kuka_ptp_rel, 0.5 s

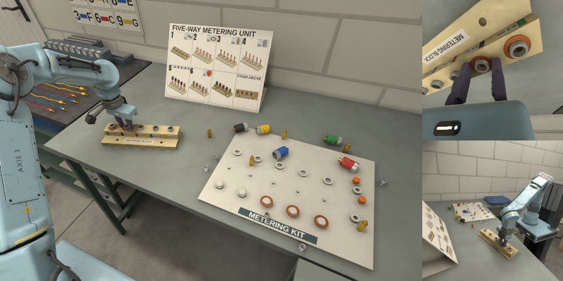R joints -44 44 -25 86 4 64 -4, 564 279 54, 0 -1 -100, 0 100 -1, 33. Torso joints 446. Base. Camera 118 -313 599, 63 33 -70, 42 -91 -5

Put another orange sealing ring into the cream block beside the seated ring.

PTP_REL {A1 0.02, A2 0.09, A3 0.04, A4 0.04, A5 0.09, A6 -0.16, A7 0.02}
GRIP(48.2)
